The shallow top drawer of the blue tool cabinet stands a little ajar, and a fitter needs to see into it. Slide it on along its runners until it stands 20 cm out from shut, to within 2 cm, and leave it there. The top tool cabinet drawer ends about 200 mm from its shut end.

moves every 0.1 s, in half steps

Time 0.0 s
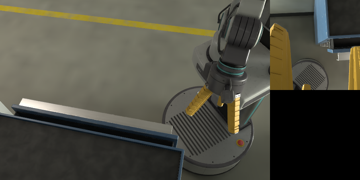C557 R540662331485591461401485504101e572584414

R497500501
R485502505497502501500
R464508513497506503500
R438514521494510506500
R414518529492514510500
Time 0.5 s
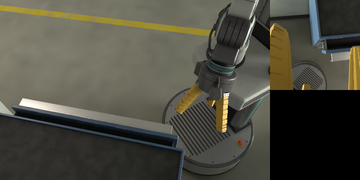C557 R532665334479589459402482510101e571584414

R398518537492516512500
R393518539491516514500
R393516541493516514500
R393516541495516515500
R390516542494516517500
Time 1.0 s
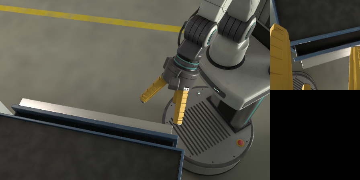C557 R506669343463582457408471525101e566584412

R390516542496514518500
R392516543496512518500
R393516541498512518500
R393520541497510520500
R393526539499510521500
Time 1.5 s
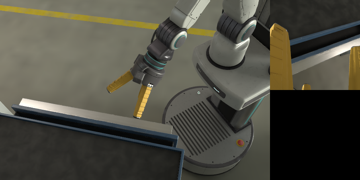C557 R479674352446574460417458536101e555587408

R396532538500508519500
R396536536502506520500
R407538531502504520500
R419542527502504520500
R436536520501502515500
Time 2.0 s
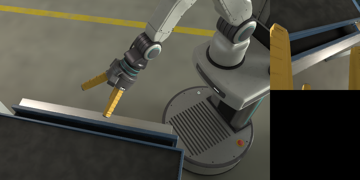C557 R455684359432564464426444539101e537595403

R454528516500502511500
R473516510
R489508507501500503500
hold
hold
hold
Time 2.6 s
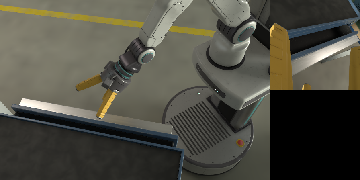C557 R451687361430562464429441538101e532599402

hold
R495528502500500500489
R490558505500502500500
R482580504
R477582500
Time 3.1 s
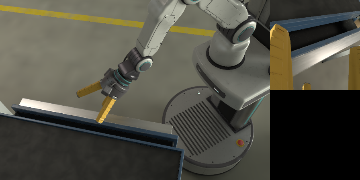C557 R448700361430562465429441539096e525605399

R473572497499502502500
R474556495497502501469
R479536495
R486522497500500500500
R492510499
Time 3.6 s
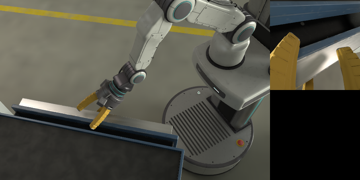C557 R443711360429561465430441540067e516616395

hold
R499500502
hold
hold
R503498516500502500506
R507498534501504503500
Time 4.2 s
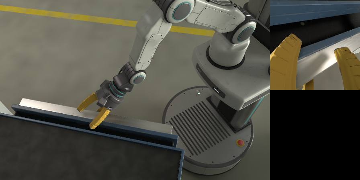C557 R443711360429561466430441540066e515616395

R512498562502506505500
R517498580504508506500
R520498596506510506500
R521496603508510507500
R522496601508512507500
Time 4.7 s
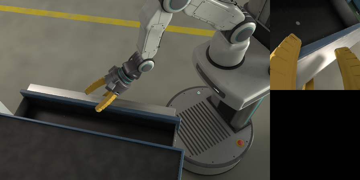C557 R447711379423557473437435543066e515613403

R519498591508512507500
R514498570506510506500
R508498549
R503500529502504501500
hold
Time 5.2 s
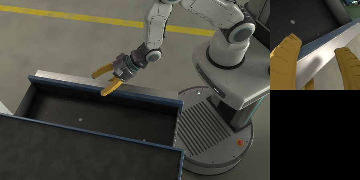C557 R451710395418554480443431544066e514612410

hold
hold
hold
hold
R495500507
R495500509502502501500
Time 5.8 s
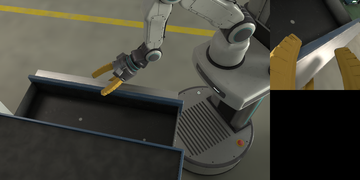C557 R451710395418554480443431544066e514612410

hold
hold
hold
R494500506500500500534
hold
